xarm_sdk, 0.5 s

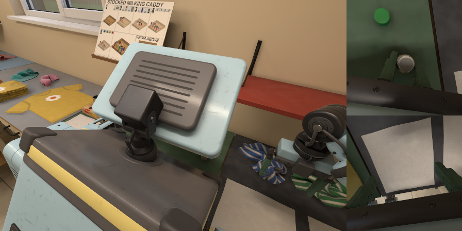R 373 -327 204, 0 0 -100, 0 -100 0, 110. L 508 -62 46, 44 -17 -88, -35 -93 1, 27. Base. Camera -35 -173 607, 72 39 -57, 50 -86 5
right.set_servo_cartesian([372.9, -327.4, 203.6, -180.0, 0.0, 0.0])
right.set_gripper_position(850)
left.set_servo_cartesian([507.6, -62.5, 46.1, 179.7, -28.2, -20.6])
left.set_gripper_position(208)
base.move(0.0, 0.0, 0.0)

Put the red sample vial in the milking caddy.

left.set_servo_cartesian([505.7, -43.0, 78.5, 179.6, -28.2, -19.9])
left.set_gripper_position(1)
